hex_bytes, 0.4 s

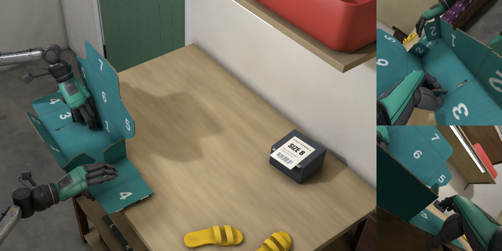R -242 1151 992, 69 65 32, 56 -76 34, 93, tips 15 -8 124, 21 100 125, 4 100 125, -12 101 122, -28 100 104. L -354 1155 1275, 3 98 17, -59 -12 80, 23, tips 16 -41 123, 20 -53 122, 2 -104 126, -12 -107 122, -29 -105 102. Base. Camera 1978, 0 68 73, 100 0 0

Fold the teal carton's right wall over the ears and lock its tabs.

8B79946A379A5FD58326F800800800800800800800800800800800800800800800800800800800800800EAC800800800800800800800800800800800800800800800800800800
